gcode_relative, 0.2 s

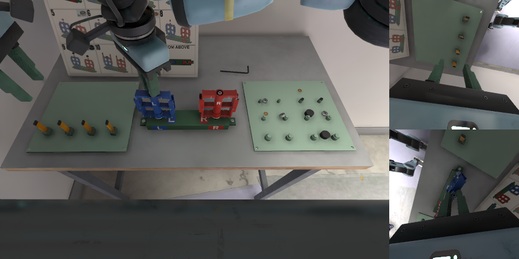R 469 94 135, -1 1 -100, 76 65 0, 15. L 448 324 165, 0 1 -100, -100 0 0, 45. Base. Head 0 60. Camera 191 0 438, 50 0 -87, 0 -100 0

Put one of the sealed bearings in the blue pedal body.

T1 G91 G1 X0.4 Y-0.3 Z-3.9 A0.0 B0.0 C0.0 S0.0
